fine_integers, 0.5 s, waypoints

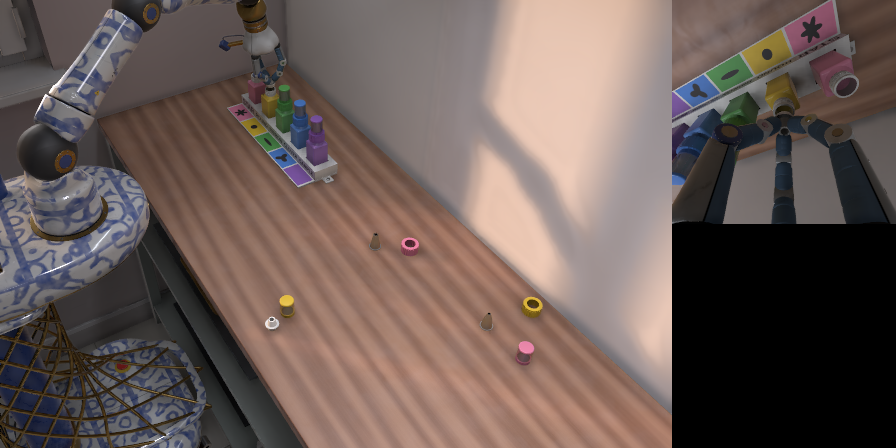R 655 216 145, 16 -2 -99, 81 57 12, 9, tips 0 -12 146, 11 6 146, -11 6 146. Base. Camera -37 -1221 1110, 39 62 -69, 85 -53 1
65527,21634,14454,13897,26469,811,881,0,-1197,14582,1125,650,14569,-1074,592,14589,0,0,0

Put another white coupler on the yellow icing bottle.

65577,21635,13268,14109,26869,602,0,0,0,13954,-435,-86,13674,314,-233,13690,18,-39,2
